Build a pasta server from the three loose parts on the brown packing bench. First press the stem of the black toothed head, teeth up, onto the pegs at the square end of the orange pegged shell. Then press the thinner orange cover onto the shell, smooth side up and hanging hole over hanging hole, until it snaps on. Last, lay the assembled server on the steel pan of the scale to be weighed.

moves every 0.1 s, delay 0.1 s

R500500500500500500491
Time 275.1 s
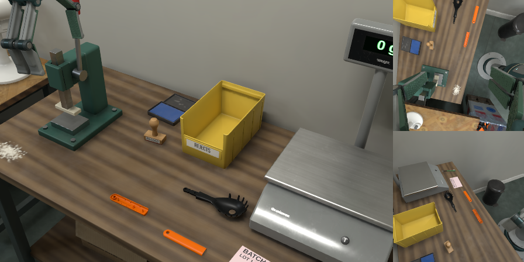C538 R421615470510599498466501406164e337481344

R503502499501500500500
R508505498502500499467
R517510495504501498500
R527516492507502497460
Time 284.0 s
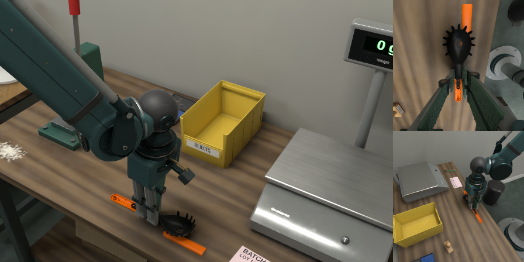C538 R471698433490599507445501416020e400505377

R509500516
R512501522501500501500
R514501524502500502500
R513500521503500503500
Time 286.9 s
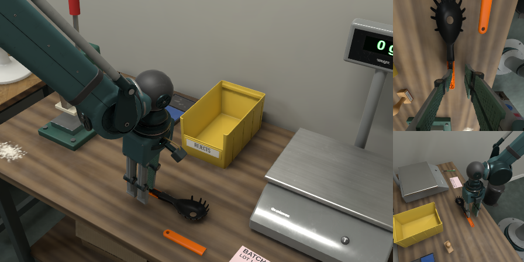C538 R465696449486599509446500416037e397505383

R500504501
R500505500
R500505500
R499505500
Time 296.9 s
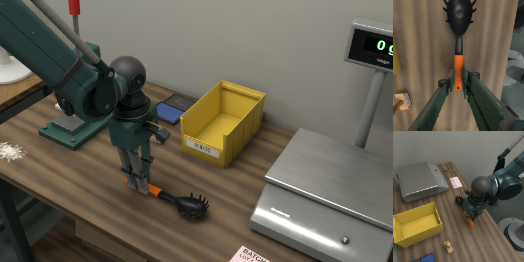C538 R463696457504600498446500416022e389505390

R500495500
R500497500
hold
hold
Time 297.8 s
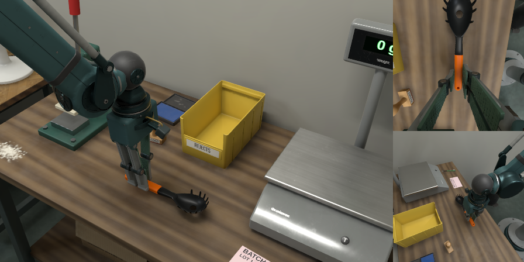C538 R463693457504600498446500416022e388503389

R513476500503500497500
R520468500504500495500
R527462500505499494500
R534462501506499492500
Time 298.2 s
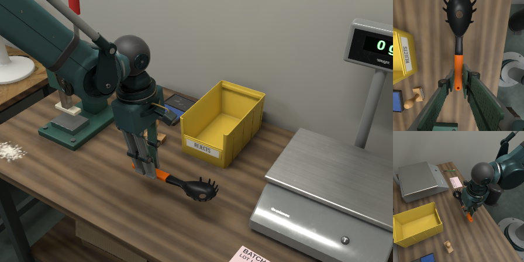C538 R471680457509600502447507416022e383498380

R540466501507500491500
R543470501507500490500
R546474501507500490500
R547477501506500490500
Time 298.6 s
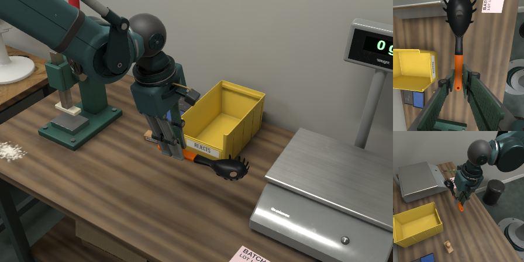C538 R493664457521597512449522417022e380495373

R550482501505500492500
R551486502503499494500
R553492501
R553495501500500496500
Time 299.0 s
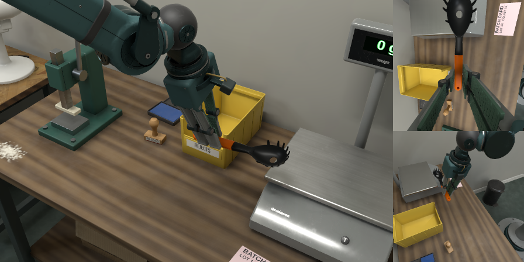C538 R515659457526595515451526417022e387497373

R554498501
R553500501
R554503500499500499500
R552505501498500501500
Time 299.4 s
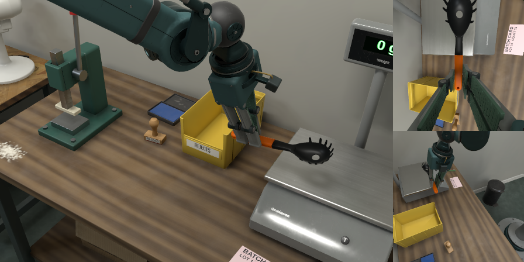C538 R535659457526596514451526417022e401505376

R551508501496500504500
R550510501494499508500
R547511500494499510500
R543511500494500509500
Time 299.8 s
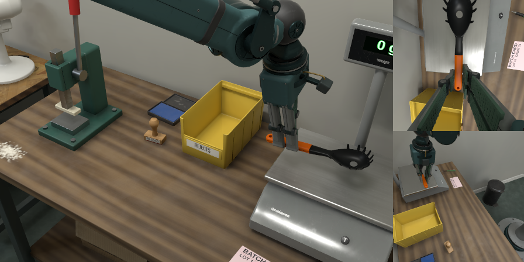C538 R559663457510599506449510415022e421521383

R536513501495500507500
R528515501496500506500
R519513500497500504500
R510510500498500502500
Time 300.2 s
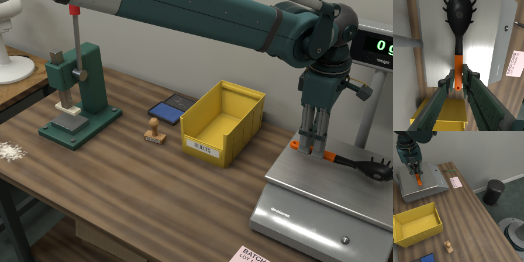C538 R570668457501600500448501414022e435538388

R504506500
hold
hold
hold
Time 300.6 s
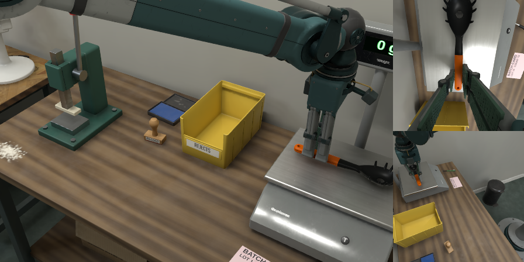C538 R571670456501600499448500414022e437539388

R500501500
R500502500
R500504500
R500504500
R500505500
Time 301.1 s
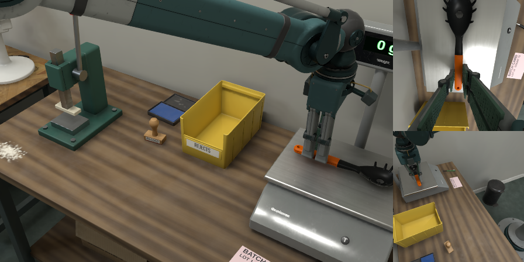C538 R571671456501600499448500414022e437540388

R500505500
R500505500
R500500500
hold
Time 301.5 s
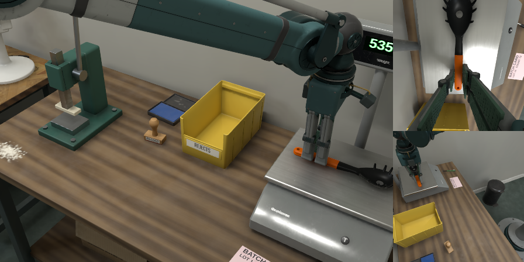C538 R571672457502600499449500414022e437540389

hold
hold
hold
hold
